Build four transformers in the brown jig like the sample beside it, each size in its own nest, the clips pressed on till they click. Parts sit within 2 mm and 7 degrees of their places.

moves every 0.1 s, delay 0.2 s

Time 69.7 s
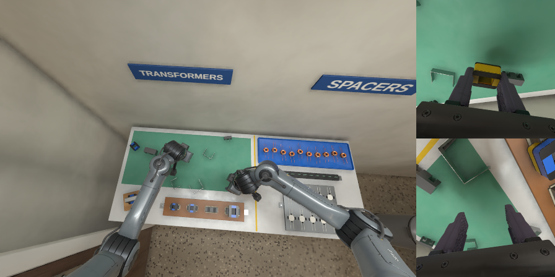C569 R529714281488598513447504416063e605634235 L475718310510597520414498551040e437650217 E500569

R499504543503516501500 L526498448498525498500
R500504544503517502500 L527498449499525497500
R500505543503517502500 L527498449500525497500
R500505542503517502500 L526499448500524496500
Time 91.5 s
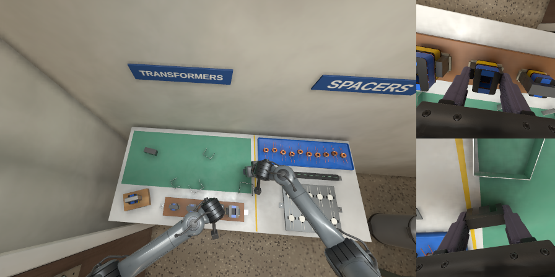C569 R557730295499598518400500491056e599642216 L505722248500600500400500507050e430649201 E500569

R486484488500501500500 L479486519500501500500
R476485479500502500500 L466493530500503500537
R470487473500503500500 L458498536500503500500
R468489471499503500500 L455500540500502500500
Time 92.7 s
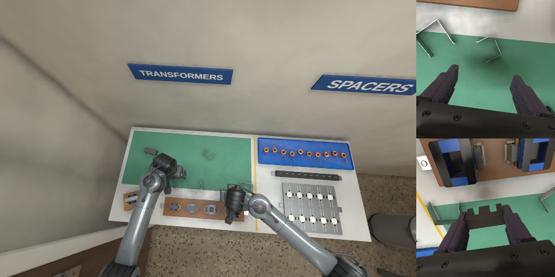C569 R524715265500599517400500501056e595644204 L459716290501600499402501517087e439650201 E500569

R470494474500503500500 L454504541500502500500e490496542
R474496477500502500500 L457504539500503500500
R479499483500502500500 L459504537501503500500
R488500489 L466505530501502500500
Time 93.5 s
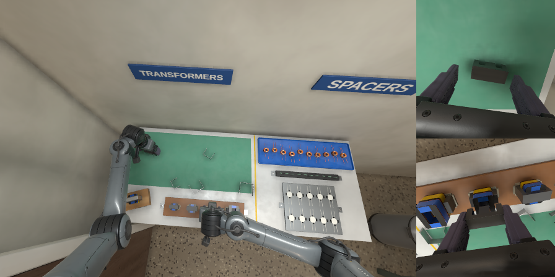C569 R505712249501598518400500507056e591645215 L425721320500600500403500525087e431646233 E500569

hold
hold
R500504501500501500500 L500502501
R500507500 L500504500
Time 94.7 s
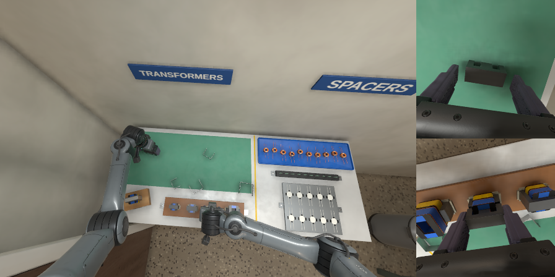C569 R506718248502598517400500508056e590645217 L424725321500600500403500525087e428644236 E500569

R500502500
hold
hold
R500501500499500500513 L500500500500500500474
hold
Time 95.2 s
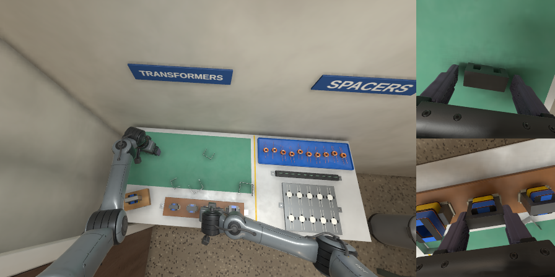C569 R505724252501598517400500507056e590649222 L424732324500600500403500524087e428648240 E500569

R500501500500500500500
hold
hold
hold
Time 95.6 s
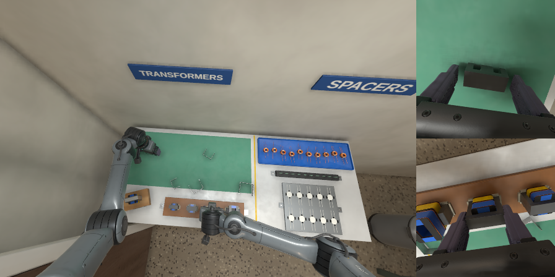C569 R505720248501599517400500508063e590645217 L424728321500600500403500525087e428644237 E500569

hold
hold
hold
hold
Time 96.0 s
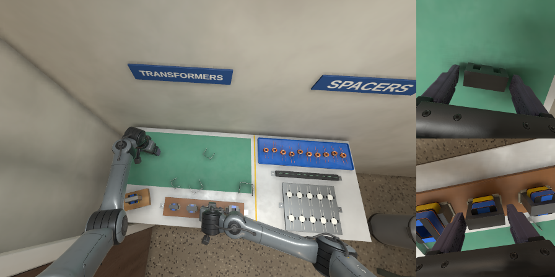C569 R506720248502599517400500508069e590645217 L424728321500600500403500525077e428644237 E500569

R500490500 L500497500500500500494
R500471500 L500491500
R504467502 L508486495
R512479507499499500500 L521485485500499500500
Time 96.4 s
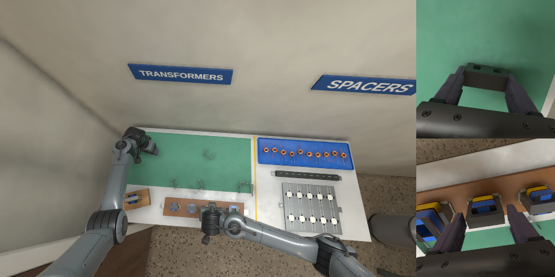C569 R506720248502599517400500508069e590645216 L424728321500600500403500525065e428644236 E500569

R521490510498499500500 L536487475500498500500
R526494512498499500500 L544489469500498500500
R528495514498499500500 L546490468500498500500
R528495516 L547490468500498499500
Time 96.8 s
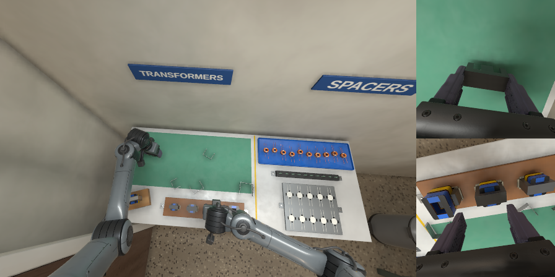C569 R509708250501599516400500507069e592645207 L430722316500600500403500524065e433647227 E500569

R528496516498499500500 L547491467500498499500
R528497516 L548492467499498500500
R527498515498500499500 L546493467499498500500
R528497517498499499500 L547493467500498500500
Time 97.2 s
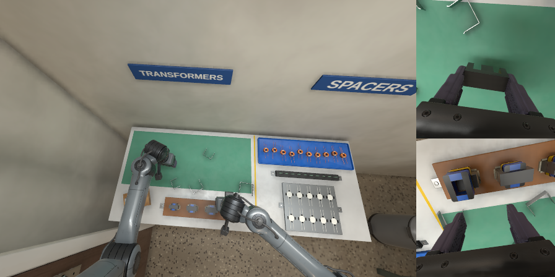C569 R523706258500599512400500505069e590644192 L454717300500600501402500520065e439650212 E500569

R528498516498499500500 L547493467500498500500
R529498515e469503489 L547493467500498500500
R529498516499499499500e469504496 L547493467500498499500
R529498516498499499500e470503501 L548493468500498499500
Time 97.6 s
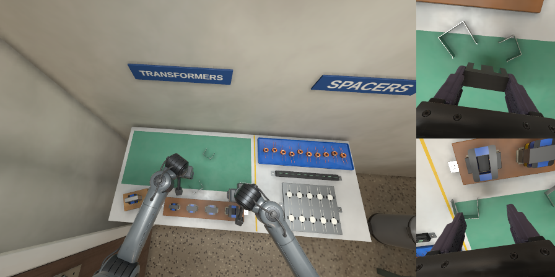C569 R534705263500600509400500504069e579645182 L473714287500600500402500517065e438650203 E500569

R528499515498499500500e471502505 L548493467500497500500
R529499515498499500500e475503510 L547493467
R529499516498500499500e479504514 L547494467499498499500
R528499516498500500500e482504518 L548495467499498499500
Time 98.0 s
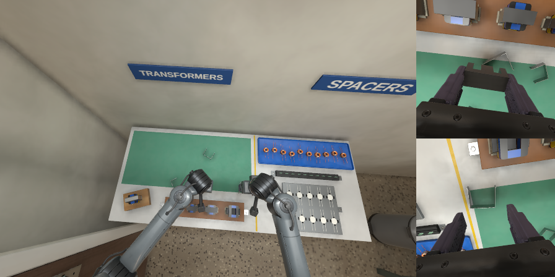C569 R547704270500600506400500503069e565646182 L494711272500600500401500514065e436650203 E500569

R528500515498499500500e486504520 L547495468500498500500
R526500514498499499500 L543495471500498500500
R522501512498499499500 L536497475500498499500
R517502509498499500500 L528498480500498499500
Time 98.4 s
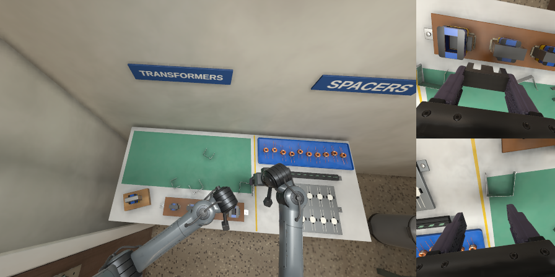C569 R561704278499600503400499501069e555648189 L518709255500600500400500510065e441650208 E500569

R510502505 L517500487
L507500496
hold
L500499500
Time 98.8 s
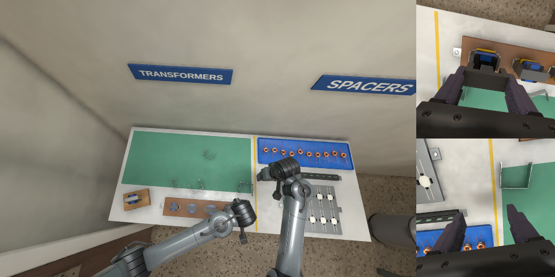C569 R569709285500600500400500499069e554653200 L530712250500600501400500507065e447654213 E500569

hold
hold
L500503500
L500507500501499501500
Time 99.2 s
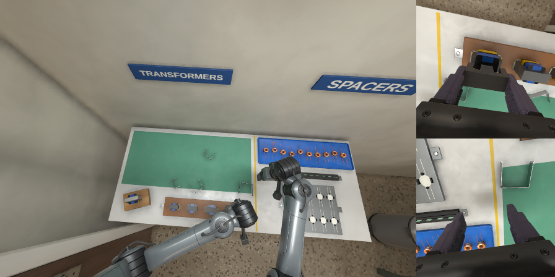C569 R569705282500600500400500500069e554649196 L531708246500600500400500507065e447650210 E500569

L500507500
L500506500
L500507500
L500508500
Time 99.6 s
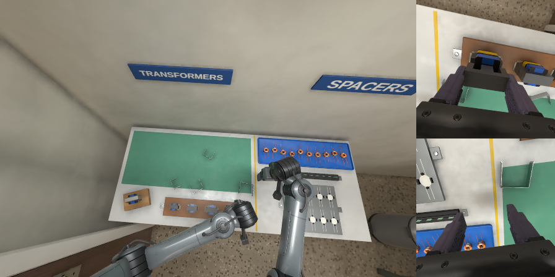C569 R569705282500600500400500500069e554649196 L531711246500600501400499506065e447650211 E500569

L500509500
L500509500
L500506500
L500504500
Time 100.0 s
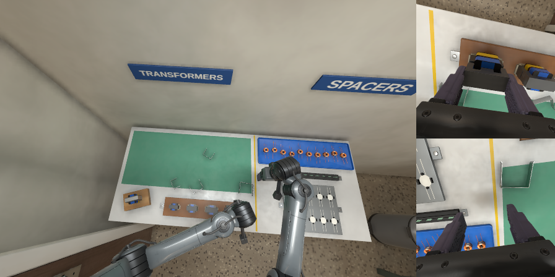C569 R569705282500600500400500500069e554649196 L531715246499600501400499506065e447650211 E500569

L500502500
hold
L500500500
hold
L500501500500500500513
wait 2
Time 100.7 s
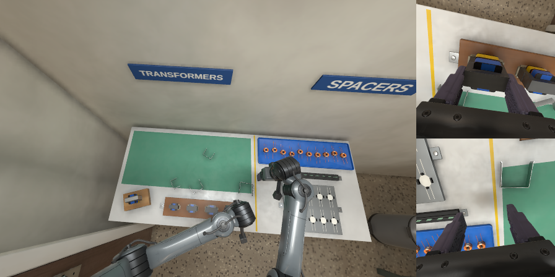C569 R569705282500600500400500500069e554649196 L531717246500600501400500506065e448650211 E500569

hold
L500497500
L500482500
L499469502501498499500
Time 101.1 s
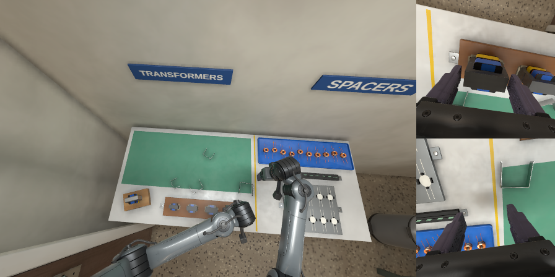C569 R569705282500600500400500500069e554649196 L531717246500600501400500506078e448650211 E500569

L496476512504487496500
L491491523507475494495
L487501531509468491500
L487505536509466488500
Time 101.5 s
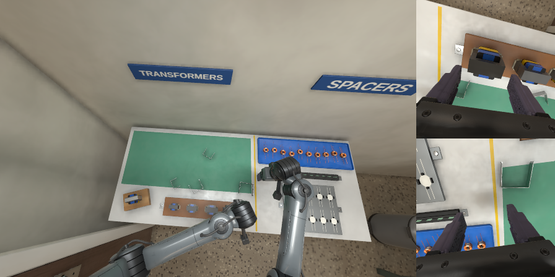C569 R569709285500600500400500499069e554653200 L530712250502600503400501502078e445654215 E500569

L486507537508465486500
L486508537507465485500e484499496
L486508536506466483500
L486508537506467482500
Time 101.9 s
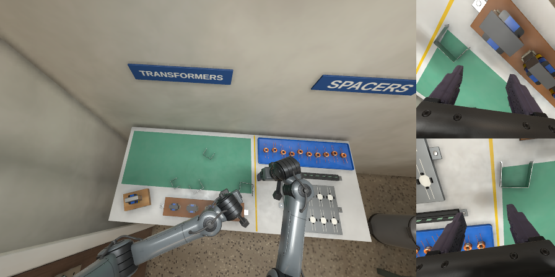C569 R569705282500600500400500500069e554649196 L524709263513597521416522450073e436650214 E500569

L486508535505467480500
R499500500 L487508536504468479500e510500471
R492502500498502501500 L486509536503469477500e513499476
R483505500496504502521 L486508536502470476500e516499480
